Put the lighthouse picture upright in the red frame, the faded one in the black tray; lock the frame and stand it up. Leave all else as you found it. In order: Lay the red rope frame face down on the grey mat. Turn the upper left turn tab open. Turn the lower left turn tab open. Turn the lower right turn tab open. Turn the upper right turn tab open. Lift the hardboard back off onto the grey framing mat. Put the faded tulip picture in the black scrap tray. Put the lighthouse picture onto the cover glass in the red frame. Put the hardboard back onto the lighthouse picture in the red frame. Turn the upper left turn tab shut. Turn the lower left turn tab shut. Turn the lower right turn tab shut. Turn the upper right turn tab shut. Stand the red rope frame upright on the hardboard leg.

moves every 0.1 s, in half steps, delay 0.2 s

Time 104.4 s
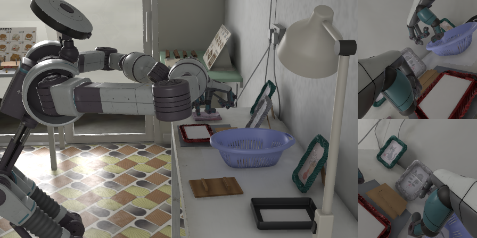C520 R544668748513599507594485529026t524526633i525591635m509554593e496614622 L520680784537592485416540536000t530445600i526440654m508446593e401642889

R531536600494522513500e547506636 L521456598503504506500i500501500
R534540592494522513500e538512628 L521454596503504504500
R538552577496522511500e528518615 L520454594501504504500i500501500e469470509
R540574536497514507500e516536564 L520458594501506506500
R542574496500506502500e504534512 L522450592503506504500
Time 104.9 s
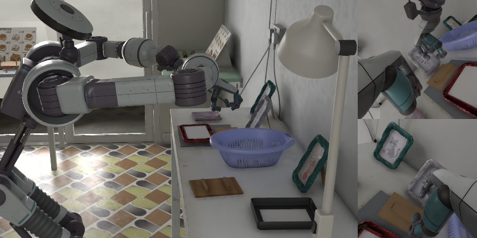C520 R552679772500600500599499510026t524526633i525591635m509554593e507616655 L525669810532593485416536540000t530445600i526439654m508446593e391631893

R525566476500502500500e500532488 L513476557
R512522484e501514494 L507484519500500502500
Re502508498 L498502500
hold
hold
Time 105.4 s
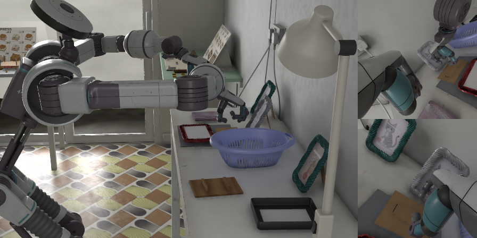C520 R558690771500600500600500507026t524526633i525591635m509554593e508621657 L528663822529594484416533542000t530445600i526440654m508446593e389628894

hold
R500504498
R500504498 L502504498
hold
L500502500
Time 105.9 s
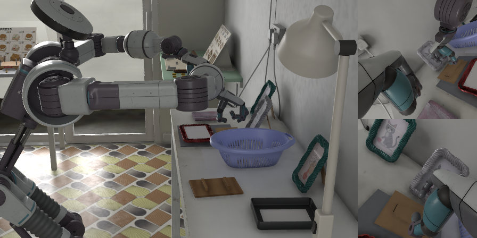C520 R557689771500600500600500507026t524526633i525591635m509554593e508622656 L528663822530594485416533542000t530445600i526440654m508446593e389629894

hold
hold
R488528514
R478554526e504522526
R479562523
R492542511
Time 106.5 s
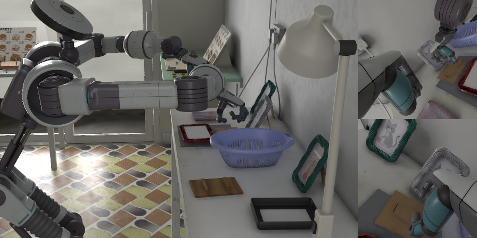C520 R556693772500600500600500507026t524526633i525591635m509554593e508625659 L528663822530594485416533542000t530445600i526440654m508446593e389628894

R496534501
R500518500
R500510500
R498506500
hold
